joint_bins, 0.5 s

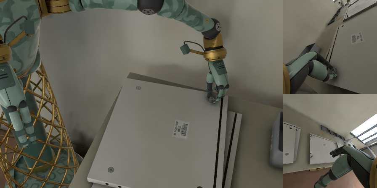R joints 148 3 58 98 110 59 -97, 400 18 280, 0 0 -100, 100 0 0, 81, tips 13 -10 103, 18 89 104, 3 90 105. L joints 103 52 -40 53 -97 61 77, 344 525 49, 1 -12 -99, -100 -5 -1, 3, tips 13 -29 105, 13 -51 106, 5 -38 54. Torso joints 666. Camera 832 38 754, -61 32 -73, 44 90 2

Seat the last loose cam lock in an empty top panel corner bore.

128 127 128 127 128 128 128 255 128 128 128 128 128 128 128 128 128 156 116 123 170 135 96 89 0 128 128 128 128 128 128 128 128 128 128
